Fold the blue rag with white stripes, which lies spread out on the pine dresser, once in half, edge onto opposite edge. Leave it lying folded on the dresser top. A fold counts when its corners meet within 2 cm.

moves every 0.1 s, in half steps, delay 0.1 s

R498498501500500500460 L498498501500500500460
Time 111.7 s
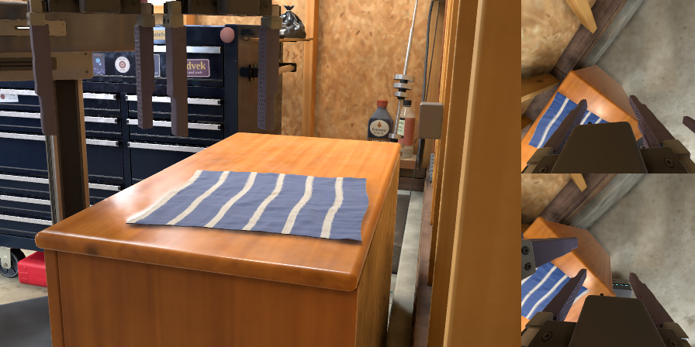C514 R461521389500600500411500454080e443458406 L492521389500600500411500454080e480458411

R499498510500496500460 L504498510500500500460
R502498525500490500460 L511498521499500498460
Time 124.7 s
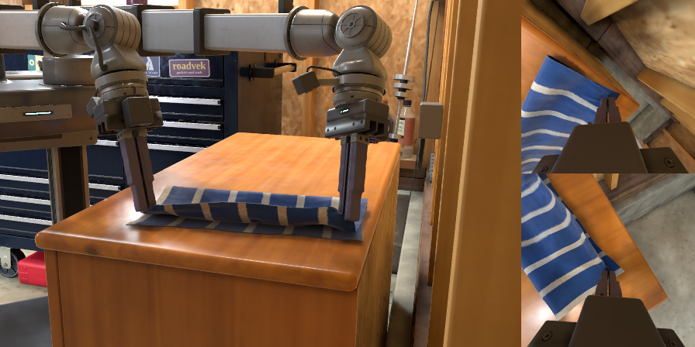C514 R463556433520593470419499442002e428497463 L529555421491592461552471419002e515497461

R496500493 L497500492
R498498497501502502500
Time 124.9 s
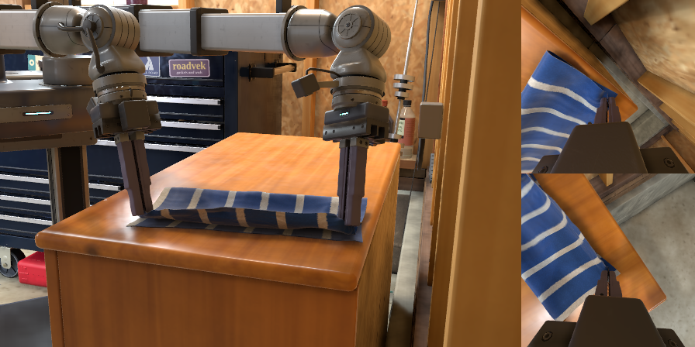C514 R462557432519594472417500444002e428497461 L529556420492593463555474421002e514497458

R497502492502500503500 L501498497
R498504485508500505500 L502498492502500499500
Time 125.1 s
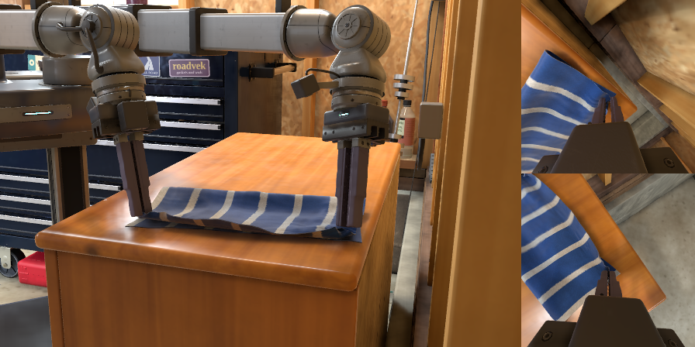C514 R462557431518594473416500445002e429497460 L529556419492593464556474421013e514497458

R490504478509500506500 L507500481
R482504471509500506500 L512500474502500499500
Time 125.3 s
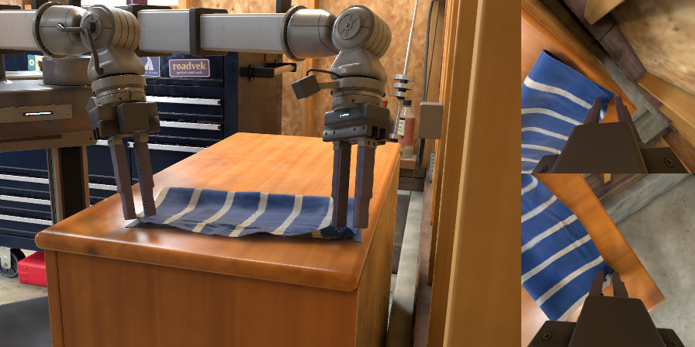C514 R462557430517595475416500445021e430497458 L529556418493593464556474421031e515497457

R474502474 L517498470
R471498476 L518498469
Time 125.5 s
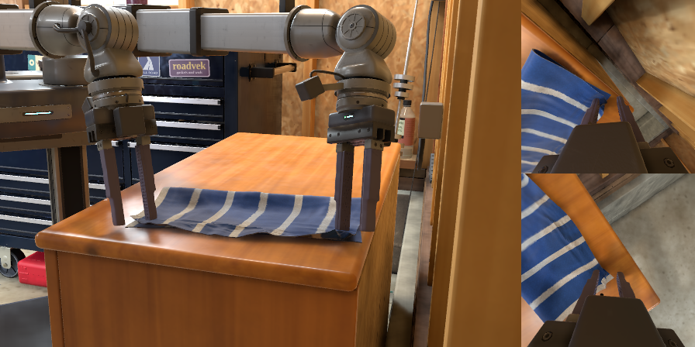C514 R460558427514596478416500445032e430497453 L530556415493593465556475421032e516497454

R473498484 L516498473
R481498488 L512498481500500500500
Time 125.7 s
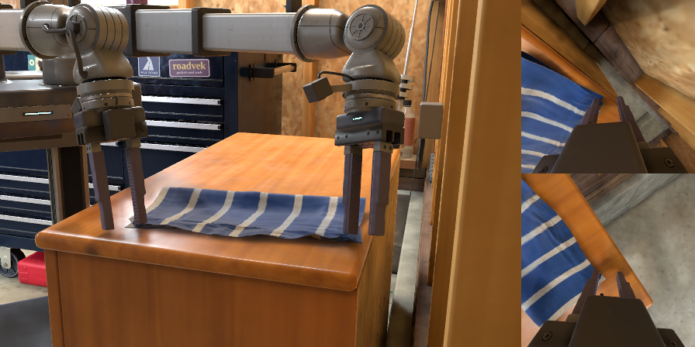C514 R457558424514597479416500445032e427497451 L532556412493594465556475421032e518497451

R490498495 L505498490
hold
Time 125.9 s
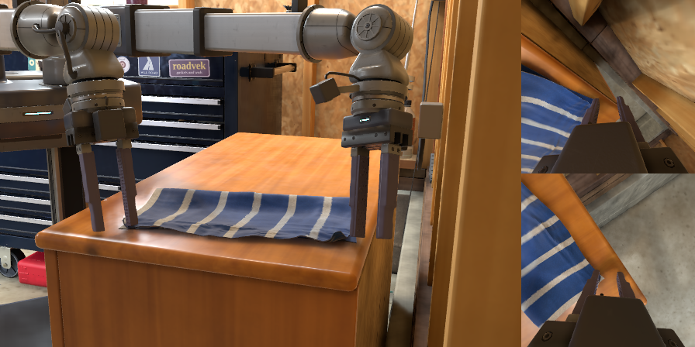C514 R455558423514597479416500445032e425497450 L534556410493594465556475421032e520497449

hold
hold
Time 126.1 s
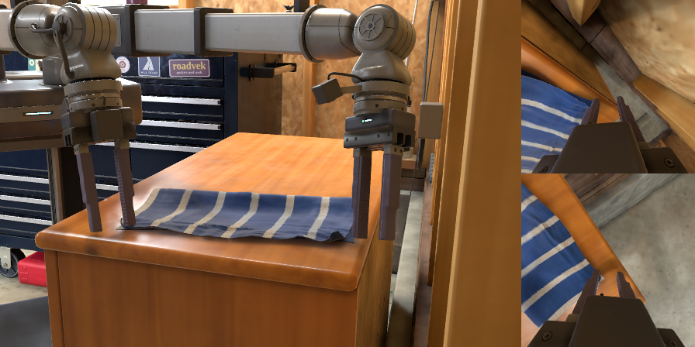C514 R455558422514597479416500445032e425497450 L534556409493594465556475421032e520497448

hold
R497496499 L498496501
R497490499e500492500 L498488501e500492500
R500476500e500478500 L500476500e502478499
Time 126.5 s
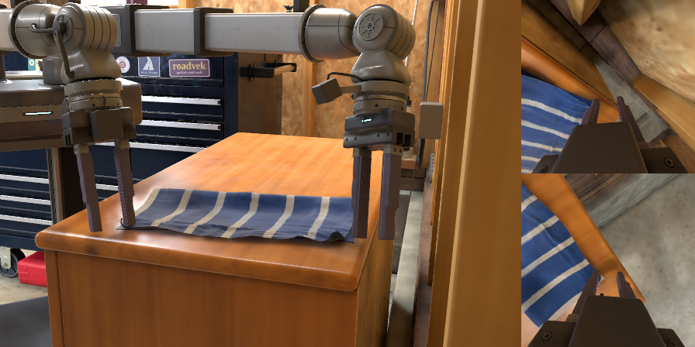C514 R455558422514597479416500445032e425497450 L534556409493594465556475421032e520497448

R500460500e500464500 L500460500e502464499
R498448501e498456504 L498448501e501456502
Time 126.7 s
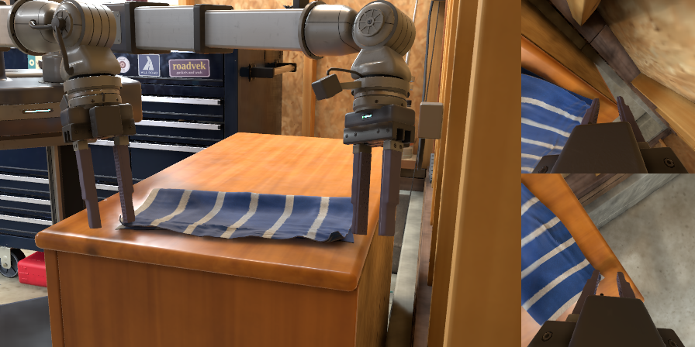C514 R455556422514597479416500445032e425495450 L534554409493593465556475421032e520495448

R498438501e494454506 L498438501e500454507
R498440501e496454505 L498440501e502454506
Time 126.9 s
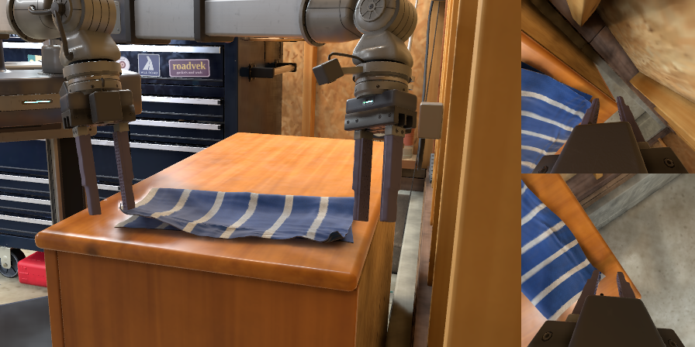C514 R455551422514597479416500445032e425491450 L534549410493593465556475421032e520491448

R500442500e498456501 L497442499e501456502
R499442498e498456501 L499442498e500456500
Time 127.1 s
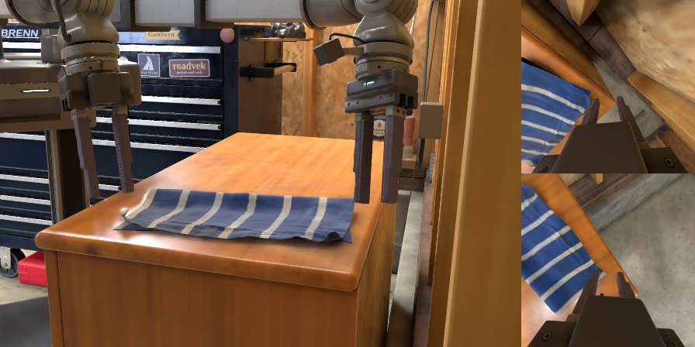C514 R455546423515596478416500445032e425485451 L534544410493593464556474421032e520485449

R497440499e498456501 L499442498e500456500
R498442501e498456501 L498444501e500456500
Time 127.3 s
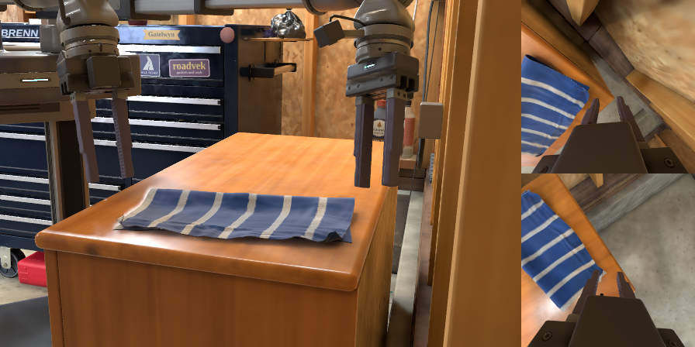C514 R455541422515596478416500445032e425481450 L534539409493593464556474421032e520481449

R498446501e502456499 L498448501e499456498
R500458500e504458495 L498458501e500458493
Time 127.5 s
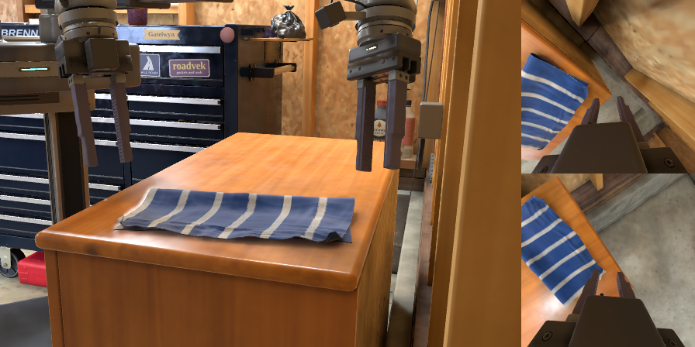C514 R455536422515596478416500445032e425476451 L534534409493593464556474421032e520476449

R499474498e502474496 L500474500e500474493
hold
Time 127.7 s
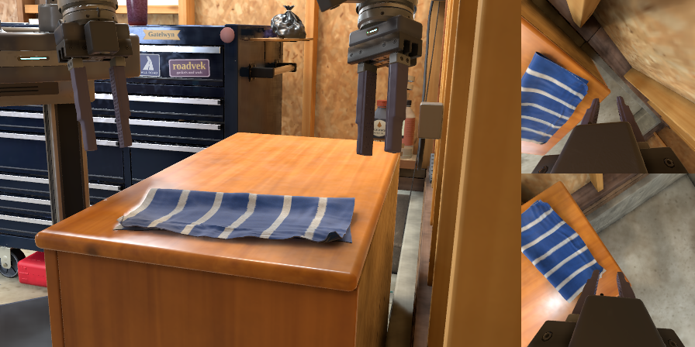C514 R455531422514597478416500445032e425471450 L534530410493593465556475421032e520471448

R498500501
hold
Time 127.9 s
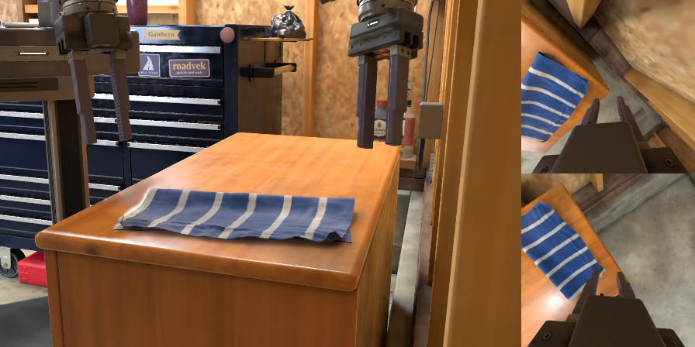C514 R455530422514597479416500445032e425470450 L534528410493594465556475421032e520470448

L497498499
R498498501500500500494 L497498499500500500494
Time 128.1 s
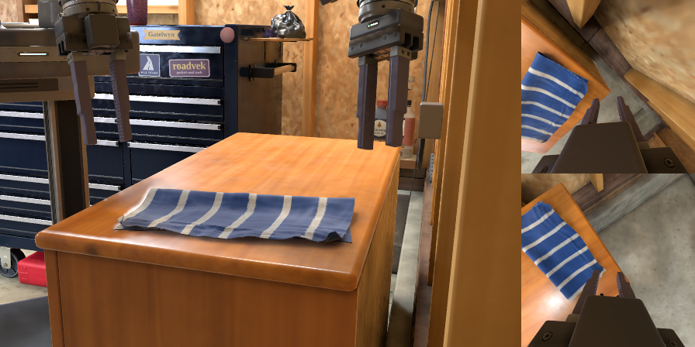C514 R455531422514597479416500445032e425470450 L534529410493594465556475421032e520470448

R499498503 L492500503503500501500
R499500506503498501500 L486502504508498502500
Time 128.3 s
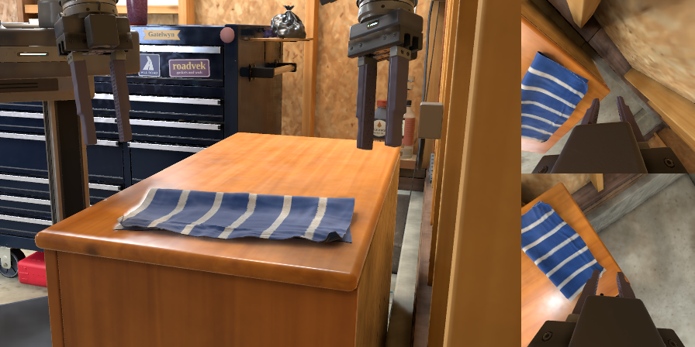C514 R455531422514597479416500445032e425470450 L534529409493594466556475421032e520470448

R499502510505496504500 L477506508515498505500
R502502515506494506500 L467510511521496508500
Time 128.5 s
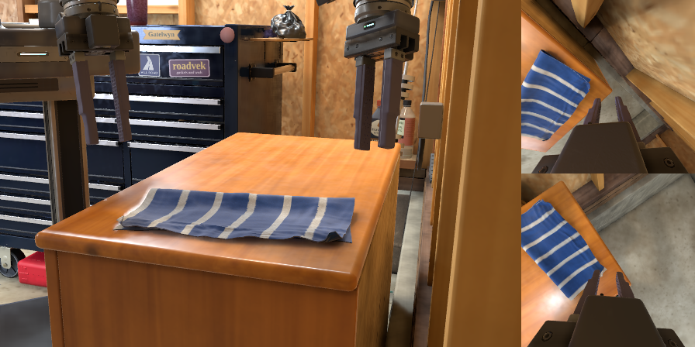C514 R455531423514597480417500445026e425470450 L532529410492595469557479421026e519470447

R504502517508492505500 L463508512524496508500
R504502517507492503500 L461506510523496507500
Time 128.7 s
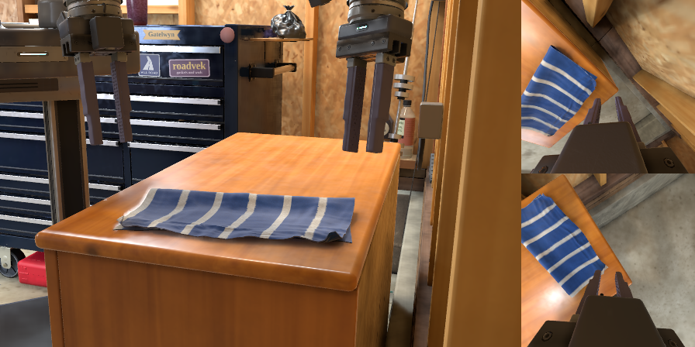C514 R455531425512598483418500442026e427470450 L529531411490597477558487420026e518470444

R501500513505494504500 L470504509519496504500
R501500509504496502500 L478500507515498505500
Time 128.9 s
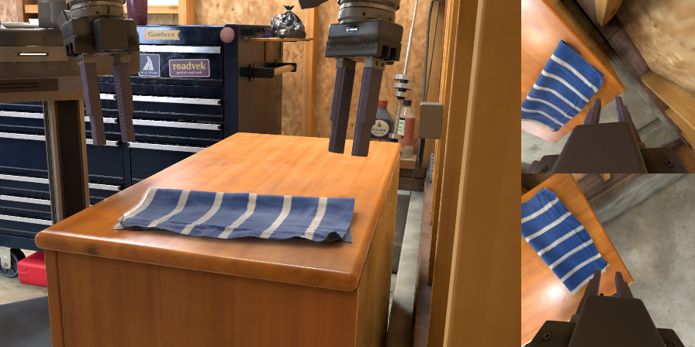C514 R456532426511598485420500440026e428470449 L525532412488598485560495420026e516470441

R500500504 L488498503
hold
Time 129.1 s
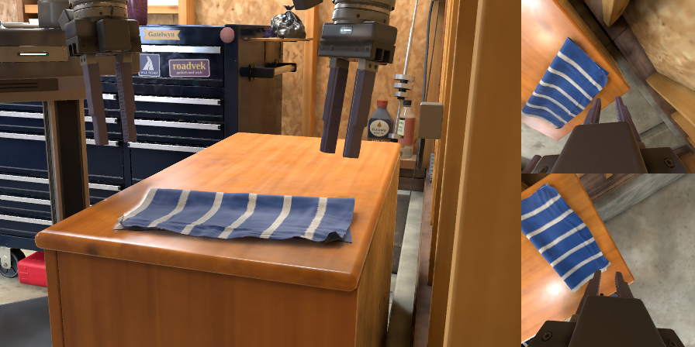C514 R456532427510599487421500439026e428470450 L523532413486598489560499420026e514470438

R498498501
hold
L498498501
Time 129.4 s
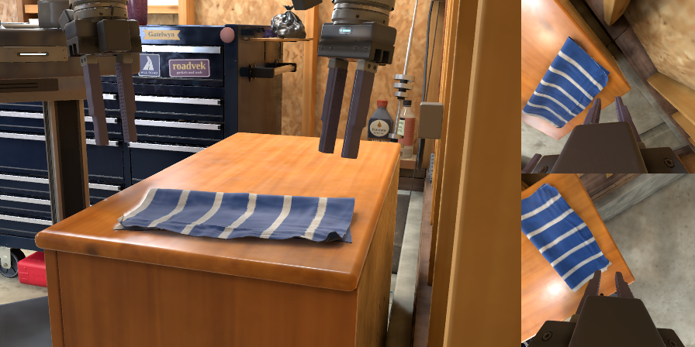C514 R456532427511599487420500439026e428470449 L523532413486598489560500420026e514470438

R500504500 L498502501
R498516501e502518499 L498514501e500518500
R498532501e502532499 L500532500e499532498
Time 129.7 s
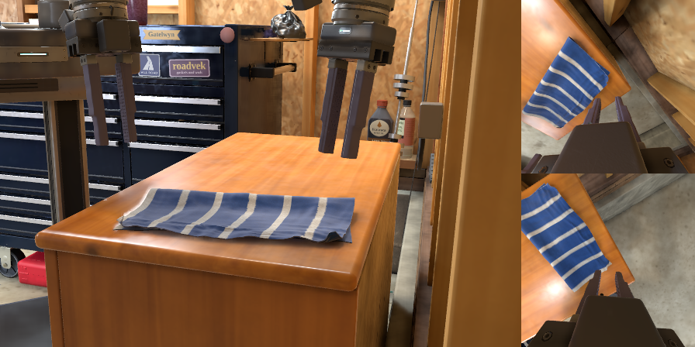C514 R456532427511599487420500439026e428470449 L523532413486598489560500420026e514470438

R497546499e502542496 L500546500e499542498
R499556498e504546495 L497556499e498546497
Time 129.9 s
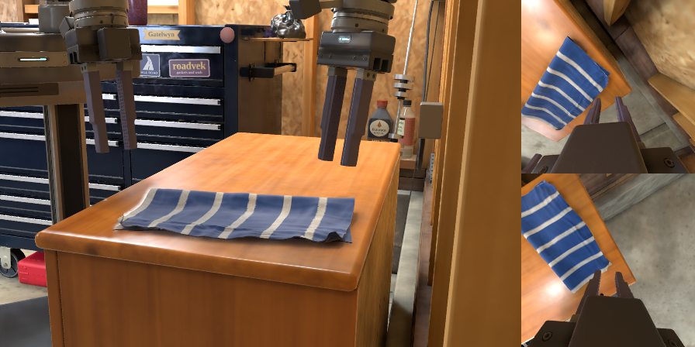C514 R456535427510599487420500439026e428473450 L523535413486598489560500420026e514473438

R500558500e506546494 L497556499e495546496
R500554500e503544498 L498554501e499544498
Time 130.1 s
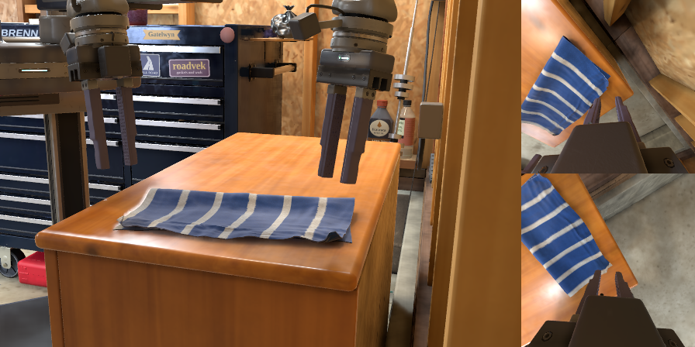C514 R456541427510599487420500439026e429479449 L523541413487599490560500420026e514479438

R498556501e502544499 L500554500e499544498
R498556501e502546499 L500554500e500546500
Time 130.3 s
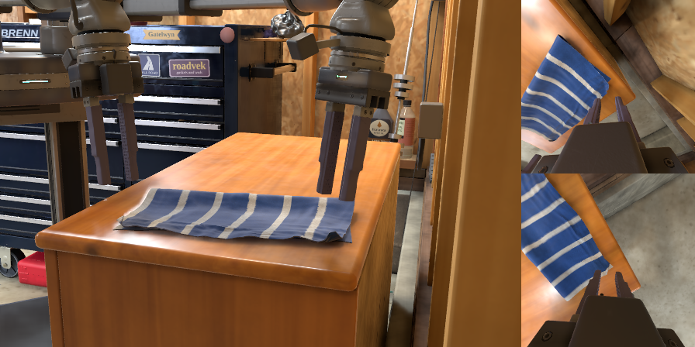C514 R456546427510599488420500439026e429484449 L523546413487599490560500420026e514484438

R498554501e502544499 L498554501e500544500
R498548501e500544500 L498548501e501544502
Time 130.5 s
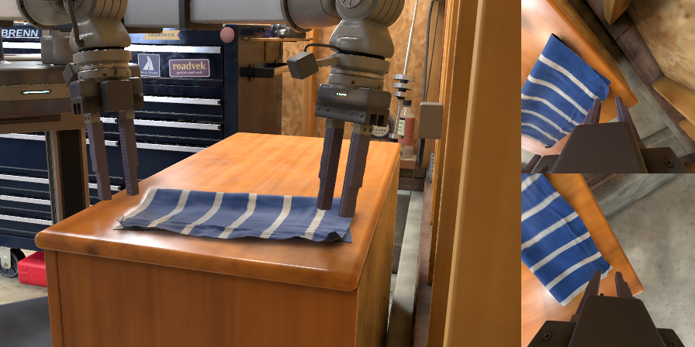C514 R456551427510599488420500439026e429489449 L523551413487599490560500420026e514489438

R500534500e498538501 L498534501e503538501
R499516498
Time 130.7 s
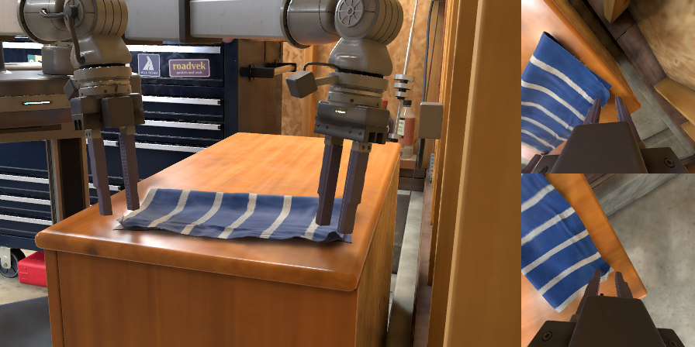C514 R456556427510599487420500439026e429494449 L523556413487599490560500420026e514494438

hold
hold
